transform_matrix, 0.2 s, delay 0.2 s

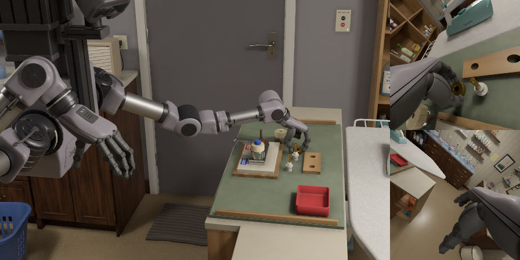R 305 -370 416, 0 0 -100, 100 0 0, 96, tips 15 -12 123, 26 105 124, 5 106 125, -16 106 122, -40 102 103. L 667 582 30, 0 0 -100, -87 -49 0, 32, tips 15 -23 124, 23 -71 125, 5 -70 125, -12 -42 56, -28 -40 51. Base. Camera 728 -1313 927, -21 89 -40, 98 21 -4
right matrix: 0.000 1.000 0.000 0.305 1.000 0.000 0.000 -0.370 0.000 0.000 -1.000 0.416; gripper: 0.096; thumb: 0.015 -0.012 0.123; index: 0.026 0.105 0.124; middle: 0.005 0.106 0.125; ring: -0.016 0.106 0.122; little: -0.040 0.102 0.103
left matrix: 0.494 -0.869 0.000 0.667 -0.869 -0.494 0.001 0.582 -0.001 -0.001 -1.000 0.030; gripper: 0.032; thumb: 0.015 -0.023 0.124; index: 0.023 -0.071 0.125; middle: 0.005 -0.070 0.125; ring: -0.012 -0.042 0.056; little: -0.028 -0.040 0.051
base: 0.000 0.000 0.000

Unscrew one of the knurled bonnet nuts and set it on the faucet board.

left matrix: 0.494 -0.869 0.000 0.666 -0.869 -0.494 0.002 0.582 -0.002 0.000 -1.000 0.035; gripper: 0.040; thumb: 0.015 -0.018 0.124; index: 0.023 -0.077 0.125; middle: 0.005 -0.076 0.125; ring: -0.012 -0.042 0.057; little: -0.028 -0.039 0.053
